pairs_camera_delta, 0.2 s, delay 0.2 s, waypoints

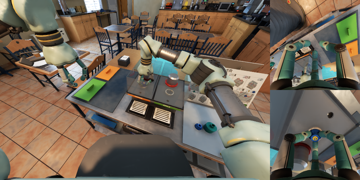R 61 -47 609, 0 69 72, -96 -20 19, 26, tips 0 -21 146, 17 11 146, -18 11 146. L -253 -43 388, 0 69 72, -93 -27 26, 30, tips 0 23 147, 20 -11 147, -20 -12 147. Base. Camera 614, 0 -69 -72

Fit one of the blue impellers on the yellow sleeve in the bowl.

R: position x=+0 y=+1 z=+0 rotation rx=+0.0 ry=+0.2 rz=-0.2 grip=+11 thumb thumb_x=+0 thumb_y=-5 thumb_z=+0 index index_x=+6 index_y=+3 index_z=+0 middle middle_x=-5 middle_y=+1 middle_z=+0 | L: position x=+1 y=+0 z=+0 rotation rx=+0.0 ry=+0.0 rz=+0.0 grip=-1 thumb thumb_x=+0 thumb_y=+0 thumb_z=+0 index index_x=+0 index_y=+0 index_z=+0 middle middle_x=+0 middle_y=+0 middle_z=+0 | base forward=+0 left=-1 turn_left=+0.1
